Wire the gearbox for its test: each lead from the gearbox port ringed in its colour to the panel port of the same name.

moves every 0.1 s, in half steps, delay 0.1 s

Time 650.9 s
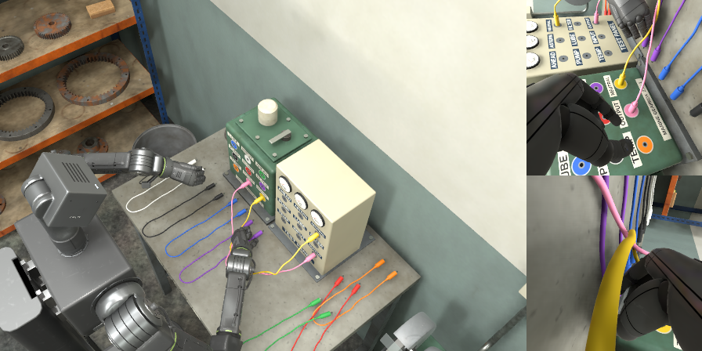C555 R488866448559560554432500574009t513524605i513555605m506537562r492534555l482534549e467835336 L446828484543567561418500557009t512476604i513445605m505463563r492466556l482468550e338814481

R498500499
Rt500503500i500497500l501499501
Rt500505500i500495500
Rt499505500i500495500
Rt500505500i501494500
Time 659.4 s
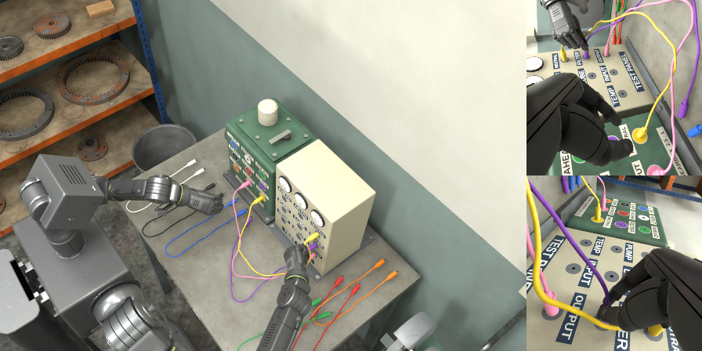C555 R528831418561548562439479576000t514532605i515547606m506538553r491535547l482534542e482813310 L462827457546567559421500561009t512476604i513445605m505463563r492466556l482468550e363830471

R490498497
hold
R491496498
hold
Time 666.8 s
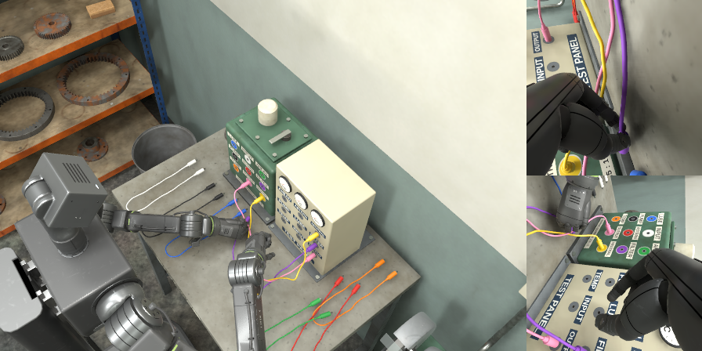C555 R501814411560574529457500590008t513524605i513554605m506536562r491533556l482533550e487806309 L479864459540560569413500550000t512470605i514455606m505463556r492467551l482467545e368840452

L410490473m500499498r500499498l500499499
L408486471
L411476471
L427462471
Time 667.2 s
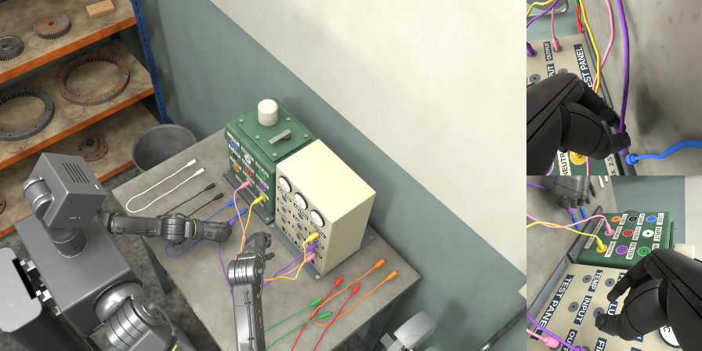C555 R501814411560574529457500590008t513524605i513554605m506536562r491533556l482533550e487806309 L465862454540561569413500550000t512470605i514455606m505462553r492466549l482466544e356840451

L448446472r499499499
L470446479
L487462487
hold
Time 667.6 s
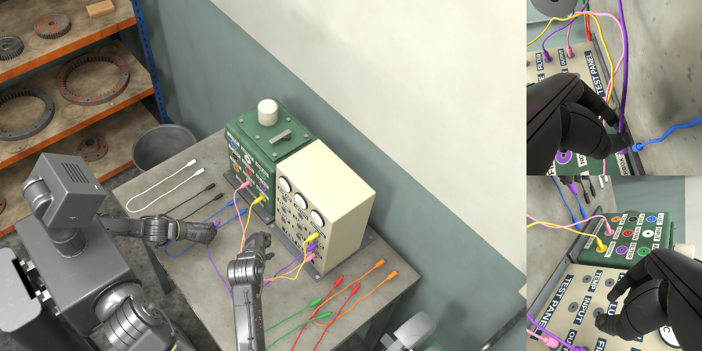C555 R501814411560574529457500590008t513524605i513554605m506536562r491533556l482533550e487806309 L455854450540560569413501550000t512470605i514455606m505462553r491465548l482465544e348839450

hold
hold
L497498500
L499496502
L508486506500506500500
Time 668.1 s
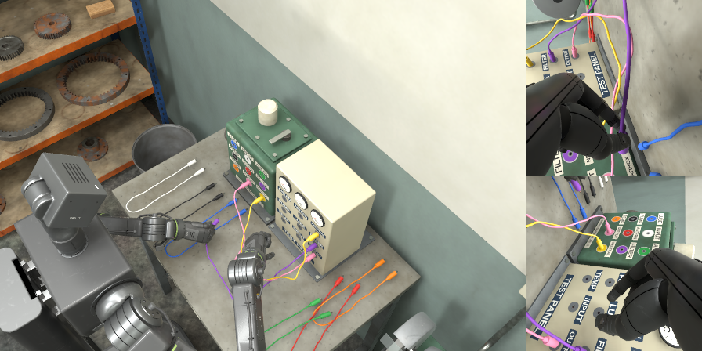C555 R501814411560574529457500590008t513524605i513554605m506536562r491533556l482533550e487806309 L455852449540560569413500550000t512470605i514455606m505462553r491465548l482465544e348839450

L520470513500514500500
L537450524499524502500
L553434533499532502500
L562420541499538502500
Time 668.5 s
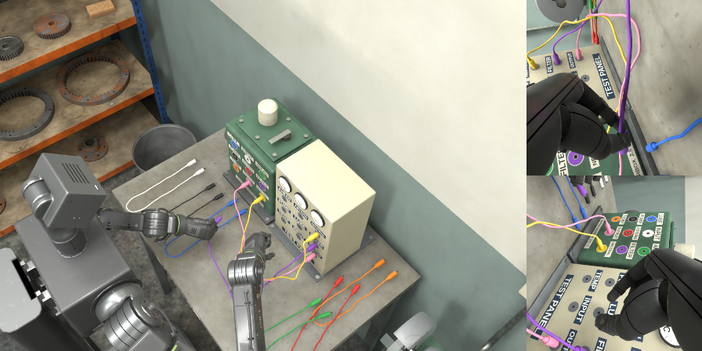C555 R501814411560574529457500590008t513524605i513554605m506536562r491533556l482533550e487806309 L458848451544561567416500555000t512470605i514455606m505462553r491465548l482465544e351838455

L565414543498540503500
L568414543496540502500
L569420541496538502500
L570440537497530500500
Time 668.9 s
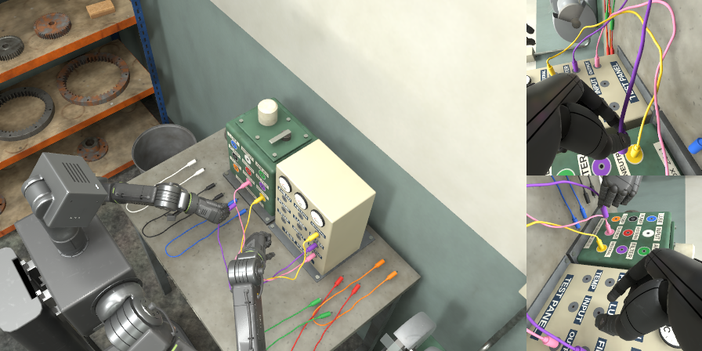C555 R501814411560574529457500590008t513524605i513554605m506536562r491533556l482533550e487806309 L469836457555562555430499571000t512470605i514455606m505462553r491465548l482465544e363829473

L565464530498520499500
L558486523
L549498515
L531502509
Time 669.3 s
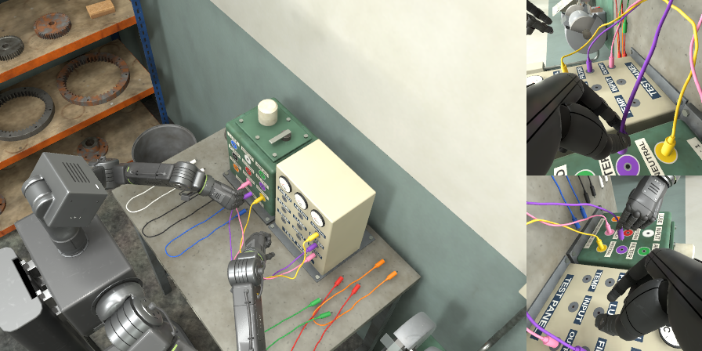C555 R501814411560574529457500590008t513524605i513554605m506536562r491533556l482533550e487806309 L481829462562563547440500580000t512470605i514455606m505462553r491465548l482465544e373821481

L515502504500500500500
hold
hold
hold
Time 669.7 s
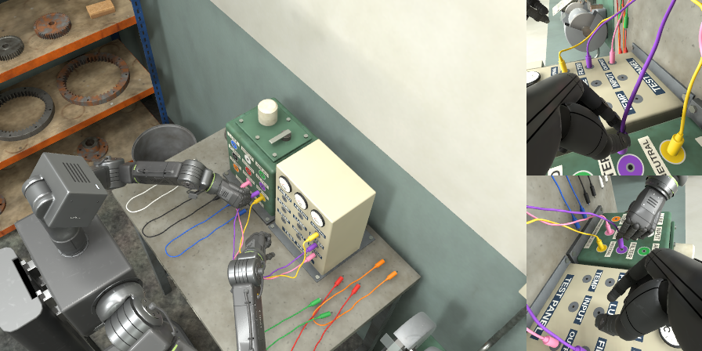C555 R501814411560574529457500590008t513524605i513554605m506536562r491533556l482533550e487806309 L485829463562563546441500580000t512470605i514455606m505462553r491465548l482465544e377821481

L497502513
L499506524
L498508529
L497508523
L496504515e497502500
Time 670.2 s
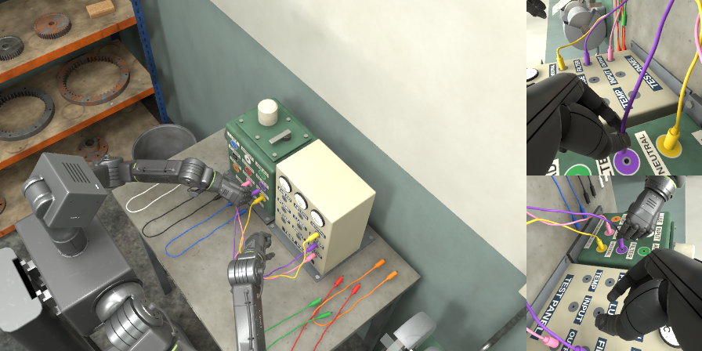C555 R501814411560574529457500590008t513524605i513554605m506536562r491533556l482533550e487806309 L485830466563563546441500580000t512470605i514455606m505462553r491465548l482465544e376820481

L498500509
L500500503
L503500502
L505500504
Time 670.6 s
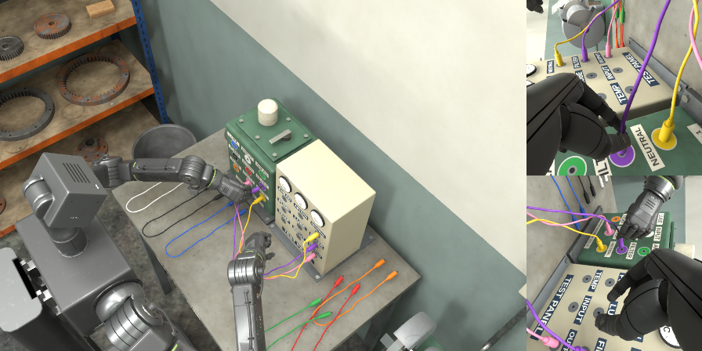C555 R501814411560574529457500590008t513524605i513554605m506536562r491533556l482533550e487806309 L485831468563563546441500580000t512470605i514455606m505462553r491465548l482465544e375820482

L504498505
L504498505
L505498504
L509500505502500497500t501493498i501507498m500500501r500499500
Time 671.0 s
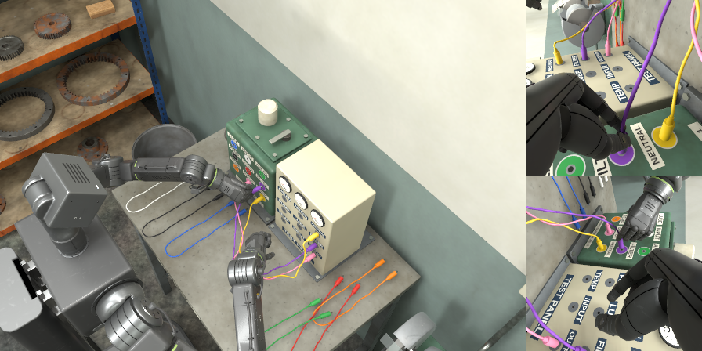C555 R501814411560574529457500590008t513524605i513554605m506536562r491533556l482533550e487806309 L486831469562563546441500580000t512470605i514455606m505462553r491465548l482465544e376820482

L511502506505500494500t501492498i501508497r500499501
L514502508507500491500i501509497
L514502511509500489500t500491497i501510496
L516502515509500489500r500500499
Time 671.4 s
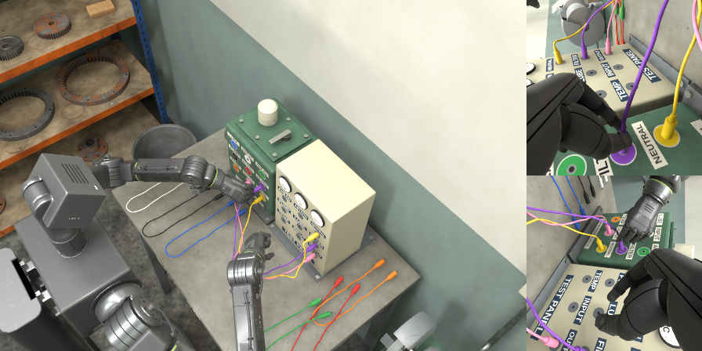C555 R501814411560574529457500590008t513524605i513554605m506536562r491533556l482533550e487806309 L487831469564561547441500581000t514471605i515455606m505462554r491464548l482465544e377820481

L516502518509500489500
L515504519m500500499
hold
hold
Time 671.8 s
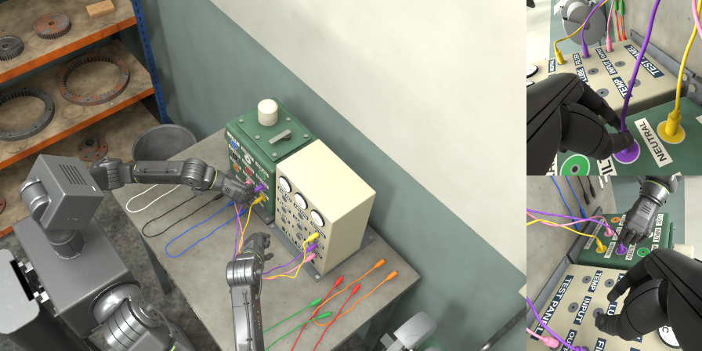C555 R500814411561574529457500590008t513524605i513554605m506536562r491533556l482533550e487807310 L488830470567555549441500581000t516471605i515456606m505462554r491464548l482465544e376821480

hold
hold
L509502512
L504502508
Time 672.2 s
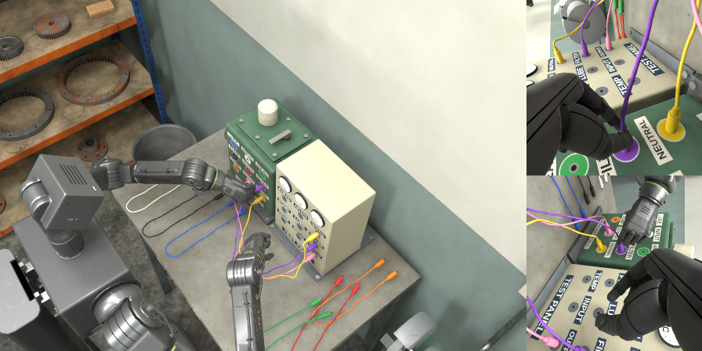C555 R501814411561574529457500590008t513524605i513554605m506536562r491533556l482533550e487807310 L489831470568554549441500581000t515471604i515455606m505462553r491464548l482465543e376821481

L499502504
L493500499
L490500497
L490500497
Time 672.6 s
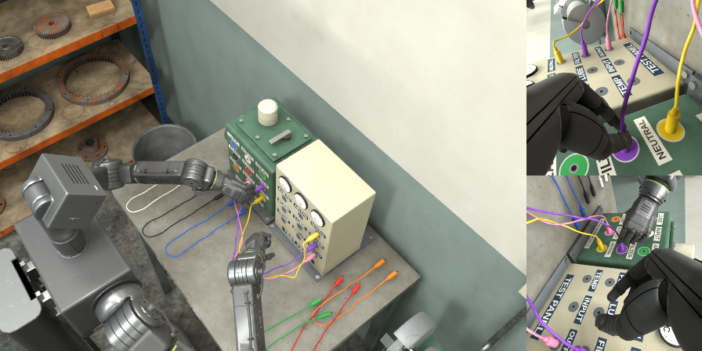C555 R501814411560574529457500590008t513524605i513554605m506536562r491533556l482533550e487806310 L489831470568554550441500581000t514470604i515455606m505462553r491464548l482465543e375821480

hold
L492498497t501492498i500509497
Lt501492498i501510497
Lt500491497i501511496
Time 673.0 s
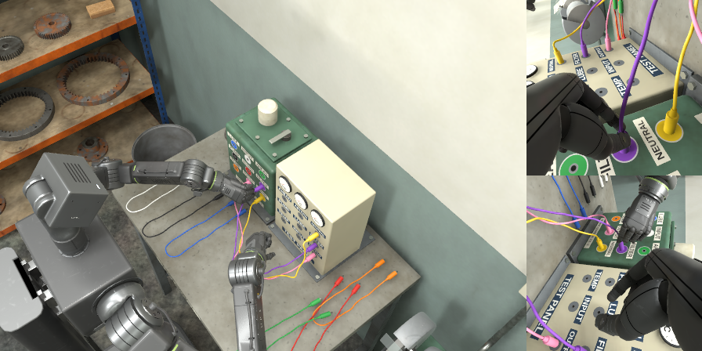C555 R501814411560574529457500590008t513524605i513554605m506536562r491533556l482533550e487806309 L488831470568554550441500581000t513470604i514454606m505462553r491464548l482465543e375822480

hold
Lt500492498i501509497m500500501r500500501
Lt501498499i501502499m500500502r500500502l500500502
Lt500504500i499494499m500501506r500501503l500501503
Lt500506500i499492499m500500505r500502506l501502505
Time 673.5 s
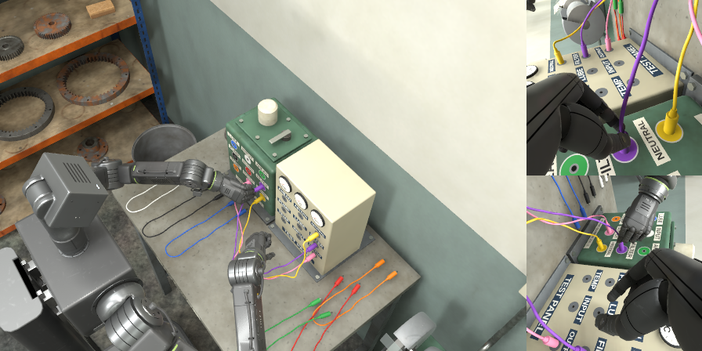C555 R501814411560574529457500590008t513524605i513554605m506536562r491533556l482533550e487806309 L488831470568554550441500581000t513470604i514453606m505462555r491464549l482465545e374822480

Lt500506500i499491499m500500503l500501504
Li499495500m500500502r500501504l500501503
Lt500501500m500500502
hold
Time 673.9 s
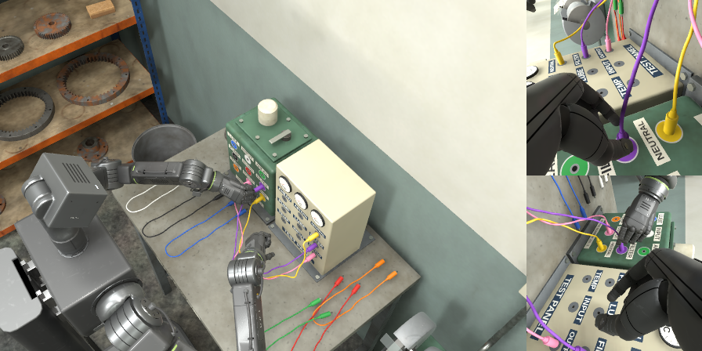C555 R501814411560574529457500590008t513524605i513554605m506536562r491533556l482533550e487806309 L487831470568554550441500581010t512476604i513445605m505463560r492466555l482467549e374822480

Lm500500502
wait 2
L481486488
L463476476
L435474470499500502500
